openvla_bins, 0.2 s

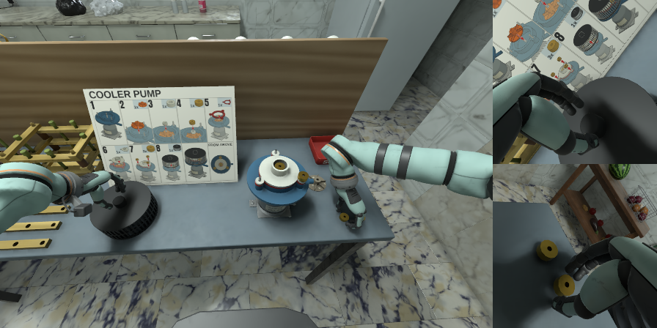R 285 150 576, -1 65 76, 43 69 -59, 31, tips 13 17 104, 20 61 105, 5 61 105. L -344 86 519, 0 66 76, -12 75 -65, 36, tips 13 -15 105, 20 -63 106, 5 -63 105. Base. Head -2 41. Camera 551, 1 -65 -76

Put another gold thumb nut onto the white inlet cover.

128 130 130 129 128 128 72 128 129 128 128 126 128 128 127 128 128 128 128 128 128 128 113 128 128 128 128 128 128 128 128 128 128 128 128 128 128
